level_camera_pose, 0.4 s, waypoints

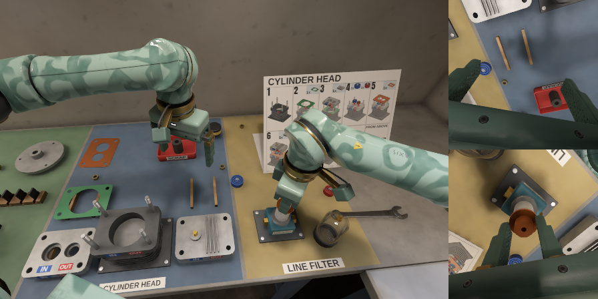R 147 458 262, 1 100 0, -53 0 -85, 34. L -89 380 344, 0 100 0, -92 0 38, 110. Base. Head 19 47. Camera 583, 0 73 68, 100 0 0
R537615316501600500447500415034 L478595336500600500408500538110 B500500500 E500500

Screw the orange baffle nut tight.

R537614316501600500529499404034 L478595336500600500408500539110 B499501500 E499500
